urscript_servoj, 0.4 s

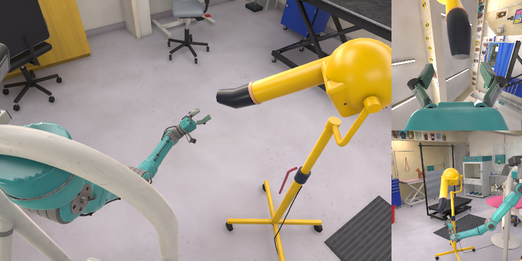R joints 7 31 45 -138 -77 -137, 1005 -237 908, 31 -70 65, 44 -50 -75, 96. Camera 62 -362 1819, 66 12 -74, 21 -98 3
servoj([0.1191, 0.5360, 0.7825, -2.4083, -1.3492, -2.3855])
rq_move(1)

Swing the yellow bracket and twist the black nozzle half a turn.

servoj([0.1091, 0.5129, 0.8062, -2.4126, -1.3460, -2.3946])
rq_move(0)
